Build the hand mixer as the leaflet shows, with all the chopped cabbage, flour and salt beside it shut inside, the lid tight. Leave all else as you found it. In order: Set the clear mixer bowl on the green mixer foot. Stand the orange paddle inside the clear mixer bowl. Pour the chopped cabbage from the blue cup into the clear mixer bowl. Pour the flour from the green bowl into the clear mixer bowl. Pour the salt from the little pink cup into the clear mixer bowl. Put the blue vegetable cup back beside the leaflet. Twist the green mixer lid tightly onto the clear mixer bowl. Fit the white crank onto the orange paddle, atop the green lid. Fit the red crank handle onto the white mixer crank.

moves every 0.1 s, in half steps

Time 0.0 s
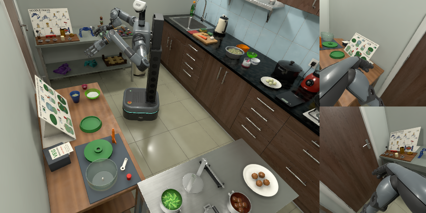C541 R375716737466559427412507546096t517487622i529606624m506607625r482607621e401694847 L376706636420559508509498600096t517513622i529394624m506393625r482393621e488723627

hold
R500496500 L500496500
R500488500e500488500 L500488500e500488500
R500478500e500476500 L500478500e500478500
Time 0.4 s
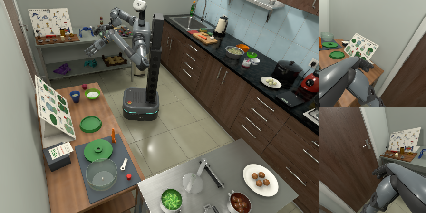C541 R375714737466559427412507546096t517487622i529606624m506607625r482607621e401693847 L376705636420559508509498600096t517513622i529394624m506393625r482393621e487722627

R500468500e500466500 L500468500e500468500
R501458502e500462500 L503458501e500460500
R501448502e500456500 L501448502e497452499
R500450500e500452500 L500448500e497452499
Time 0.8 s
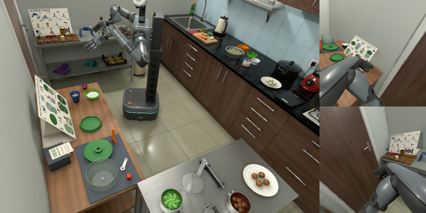C541 R375704737466559427412507546096t517487622i529606624m506607625r482607621e401685847 L376695636420559508509498600096t517513622i529394624m506393625r482393621e487713627

R500452500e500452500 L500452500e499454498
R500458500e500458500 L500460500e500458500
R500460500e500462500 L500462500e500460500
R500462500e500462500 L500462500e500462500
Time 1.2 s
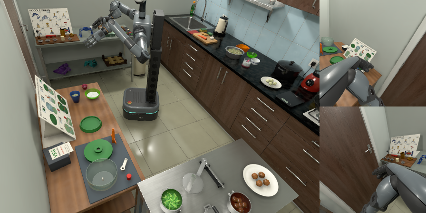C541 R375695737466559427412507546096t517487622i529606624m506607625r482607621e401675847 L376686636420559508509498600096t517513622i529394624m506393625r482393621e487704627

R500464500e500464500 L500462500e500464500
R500464500e500464500 L500464500e500464500
R500466500e500464500 L500464500e500466500
R500462500e500462500 L500460500e500462500
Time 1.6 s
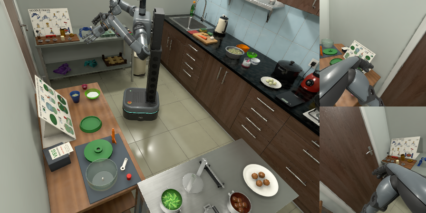C541 R375687737466559427412507546096t517487622i529606624m506607625r482607621e401667847 L376677636420559508509498600096t517513622i529394624m506393625r482393621e487696627

R500462500e500462500 L500462500e501462502
R501458502e500458500 L501460502e501458502
R503456501e500456500 L501456502e500456500
R502458499e500456500 L500456500e500456500
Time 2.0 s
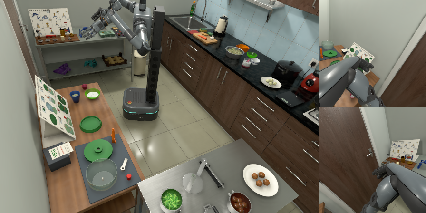C541 R375678737466559427412507546096t517487622i529606624m506607625r482607621e401658847 L376668636420559508509498600096t517513622i529394624m506393625r482393621e487687627

R500458500e500458500 L500458500e500458500
R500458500e500458500 L500458500e500458500
R500460500e500460500 L500460500e502460499
R500466500e500464500 L500466500e503464501
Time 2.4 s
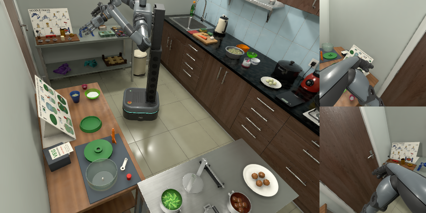C541 R375669737466559427412507546096t517487622i529606624m506607625r482607621e401649847 L376659636420559508509498600096t517513622i529394624m506393625r482393621e487677627

R500476500e500470500 L500476500e505472502
R500488500e500482500 L500488500e503484503
hold
hold
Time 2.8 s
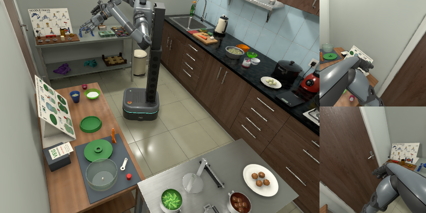C541 R375667737466559427412507546096t517487622i529606624m506607625r482607621e401644847 L376657636420559508509498600096t517513622i529394624m506393625r482393621e488673627

hold
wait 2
B500500502
B500500506
B500500512
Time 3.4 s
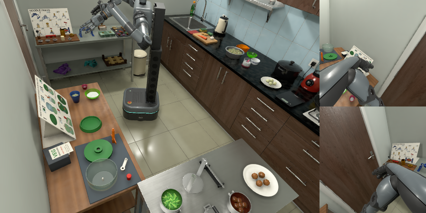C541 R375667736466559426411507546096t517487622i529606624m506607625r482607621e401645846 L376657636420559508508498600096t517513622i529394624m506393625r482393621e488674627

B500500519
B500500526
L504500498 B500500531
B500500536
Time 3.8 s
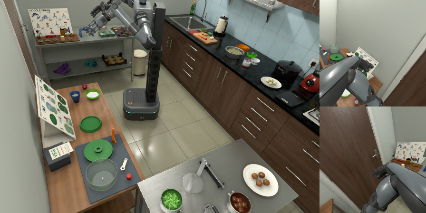C541 R376667728472559424408507540096t517487622i529606624m506607625r482607621e394645840 L385657628419559502501498600096t517513622i529394624m506393625r482393621e497674628

B500500541
L502498499 B500500547
R501500497 B500500551
B500500556
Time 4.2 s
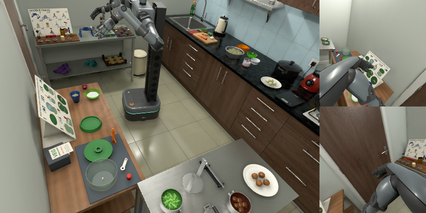C541 R381667713482559421404507526096t517487622i529606624m506607625r482607621e383645826 L404657615420559491487498599096t517513622i529394624m506393625r482393621e515674631

B500500560
B500500564
B500500569
B500500572
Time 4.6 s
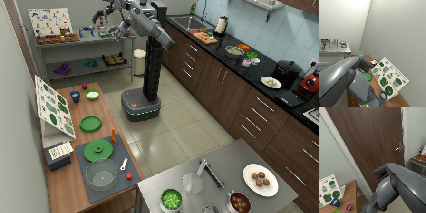C541 R391667693498559419401507508096t517487622i529606623m506607625r482607621e371645804 L432657602423559476469498595096t517513622i529394624m506393625r482393621e538674638

L502500499 B500500576
B500500578
B500500581
B500500582
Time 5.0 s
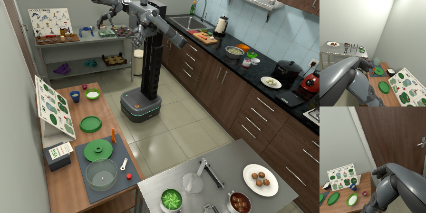C541 R408667672517559421402507484096t517487622i529606623m506607625r482607621e363645776 L469657593431559459447498585096t517513622i529394624m506393625r482393621e564674653

L501498502 B500500584
B500500585
B500500586
B500500586
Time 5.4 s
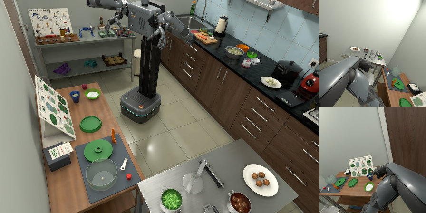C541 R431667655536559428409507460096t517487622i529606623m506607625r482607621e361645743 L511657594444559442427498569096t517513622i529394624m506393625r482393621e587674676

B500500586
R501498502 B500500586
B500500584
B500500582
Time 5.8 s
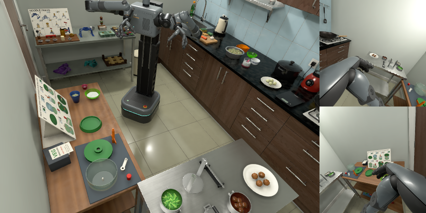C541 R458666644554559439422507438096t517487622i529606624m506607625r482607621e368644711 L551657605460559430412498548096t517513622i529394623m506393625r482393621e603674704

B500500580
B500500578
B500500575
B500500572
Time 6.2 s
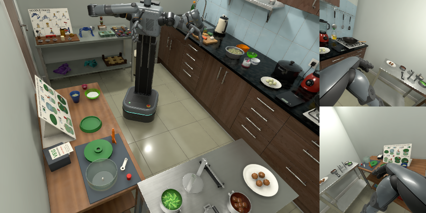C541 R485666640566559454439507421096t517487622i529606624m506607625r482607621e381644685 L584657624478559422403498526096t517513622i529394623m506393625r482393621e612674733

B500500569
B500500564
B500500560
L497500499 B500500556
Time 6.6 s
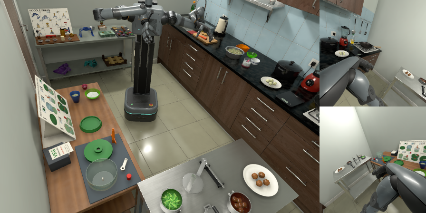C541 R508666642574559468456507410096t517487622i529606624m506607625r482607621e397644665 L608657646494559419400498506096t517513622i529394623m506393625r482393621e613674758

B500500551
R497500499 B500500546
B500500540
B500500535
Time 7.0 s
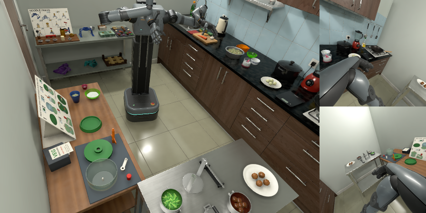C541 R523666646578559479469507405096t517487622i529606624m506607625r482607621e411644653 L622657665505559419400498492096t517513622i529394623m506393625r482393621e611674776

B500500529
B500500524
L499500498 B500500518
R497500499 L497500497 B500500512
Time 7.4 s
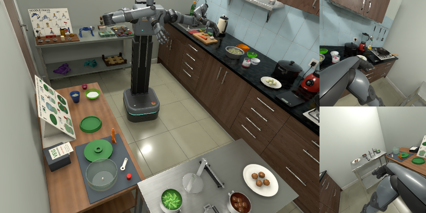C541 R532666649580559485477507403096t517487622i529606624m506607625r482607621e419644647 L629657675512559420401498484096t517513622i529394623m506393625r482393621e609674786

B500500506
B502500502
B508500501
L501500497 B516500502
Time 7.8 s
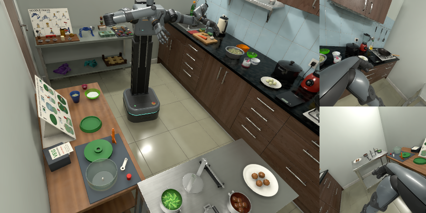C541 R533666649580559486478507403096t517487622i529606623m506607625r482607621e420645645 L629657676513559420402498483096t517513622i529394623m506393625r482393621e609674786

B525500504
B533500507
B540500508
B547501510
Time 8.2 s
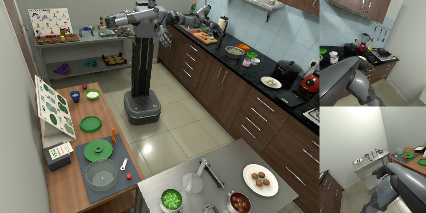C541 R539666636580559487479507402096t517487622i529606623m506607625r482607621e426644631 L636657665514559420402498481096t517513622i529394623m506393625r482393621e613674775

B552501511
B557501511
B562501510
B566501511
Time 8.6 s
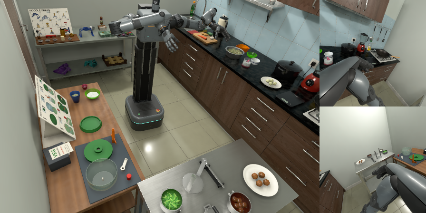C541 R551666615580559490483507402096t517487622i529606624m506607625r482607621e439644606 L647657647517559421403498478096t517513622i529394623m506393625r482393621e621674756

B568501512
B570501512
B570501513
B570501513
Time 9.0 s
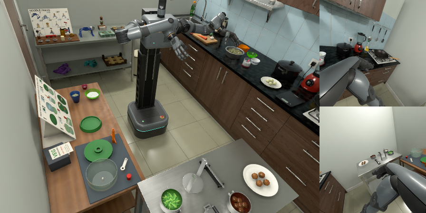C541 R567666589581559493487507401096t517487622i529606623m506607625r482607621e455644575 L661657624520559422403498474096t517513622i529394623m506393625r482393621e631674732

B568501513
B566501512
B562501511
B558500510
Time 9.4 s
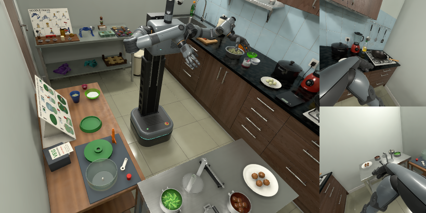C541 R584667564581559497491507401096t517487622i529606624m506607625r482607621e472645547 L676657604523559423405498470096t517513622i529394623m506393625r482393621e642674711

B554500510
B548500510
B542501510
B534500507
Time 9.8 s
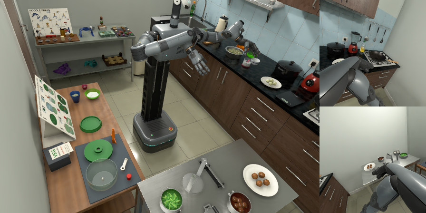C541 R596667547581559499494507400096t517487622i529606623m506607625r482607621e485645526 L688657589525559423406498467096t517513622i529394623m506393625r482393621e650673695

B526500504
B519500502
B511500503
B504500501
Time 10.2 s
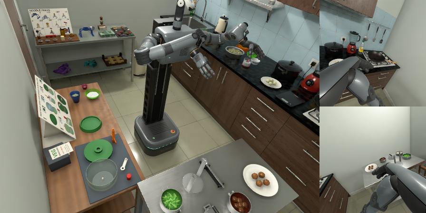C541 R601667539581559500495507400096t517487622i529606623m506607625r482607621e490645518 L693657582526559424406498467096t517513622i529394623m506393625r482393621e654673688

B502500496
B504500489
B507500480
B510500472
